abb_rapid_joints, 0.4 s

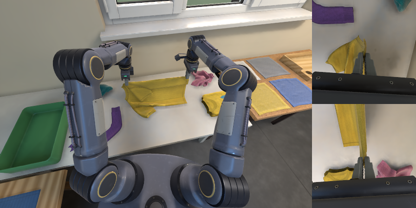R joints 0 60 20 42 -38 85 -85, 654 -171 186, 0 -1 -100, 98 19 0, 3. L joints -18 46 -21 69 -13 70 109, 577 217 183, -2 12 -99, 98 20 0, 4. Torso joints 525. Base. Head 3 55. Camera 46 4 728, 57 3 -82, 5 -100 0
T_ROB_R: MoveAbsJ [-0.3,59.8,20.2,42.3,-37.5,85.3,-84.7], vmax, fine, tool0;
T_ROB_R: g_MoveTo 3.5;
T_ROB_L: MoveAbsJ [-17.6,45.6,-20.6,69.3,-13.3,70.1,109.2], vmax, fine, tool0;
T_ROB_L: g_MoveTo 4.2;
Set_torso [524.7];
Set_base [0.0,0.0,0.0];
Set_head [2.9,55.0];

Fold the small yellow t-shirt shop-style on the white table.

T_ROB_R: MoveAbsJ [0.7,57.4,20.3,47.2,-37.2,81.7,-82.1], vmax, fine, tool0;
T_ROB_R: g_MoveTo 0.0;
T_ROB_L: MoveAbsJ [-17.4,45.3,-20.5,70.0,-13.8,68.1,107.9], vmax, fine, tool0;
T_ROB_L: g_MoveTo 5.7;
Set_base [-0.1,-0.1,0.0];
